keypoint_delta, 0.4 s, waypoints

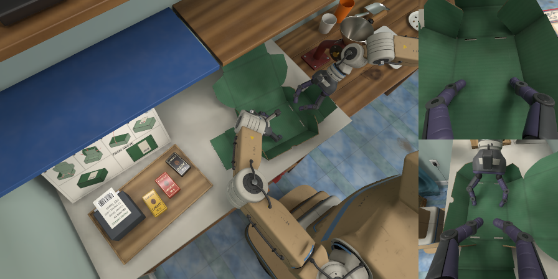R 334 900 510, -54 79 -29, -47 0 88, 17, tips 0 -17 146, 0 17 146. L 255 1007 466, 56 78 29, 46 0 -89, 82, tips 0 48 146, 0 -50 146. Base. Camera 1874, 0 93 38, 100 0 0

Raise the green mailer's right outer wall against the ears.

R460567483522499459480499539t500477500i500523500 L500504503490501517504503484t500489500i500515500 B500500500
